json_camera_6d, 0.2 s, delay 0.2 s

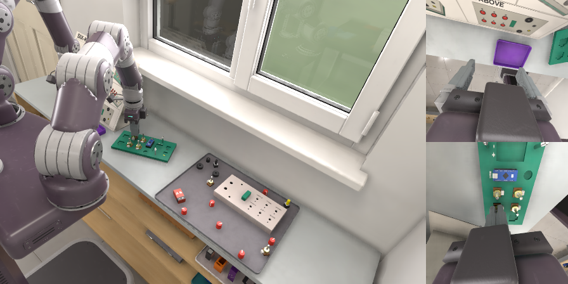R -310 -41 1122, -12 76 64, -3 64 -77, 5. L -531 -158 1109, -14 77 63, 79 47 -40, 94. Base. Camera 1507, 13 -77 -63
{"right": {"position": [-0.310, -0.041, 1.122], "rotation": [0.992, 0.112, 0.059, -0.026, 0.637, -0.770], "gripper": 0.005}, "left": {"position": [-0.531, -0.158, 1.109], "rotation": [0.599, -0.442, 0.667, 0.789, 0.467, -0.399], "gripper": 0.094}, "base": [0.000, 0.000, 0.000]}

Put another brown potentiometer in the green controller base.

{"right": {"position": [-0.311, -0.034, 1.128], "rotation": [0.992, 0.112, 0.059, -0.026, 0.636, -0.771], "gripper": 0.000}, "left": {"position": [-0.531, -0.158, 1.109], "rotation": [0.599, -0.442, 0.667, 0.789, 0.468, -0.399], "gripper": 0.094}, "base": [0.000, 0.000, 0.000]}
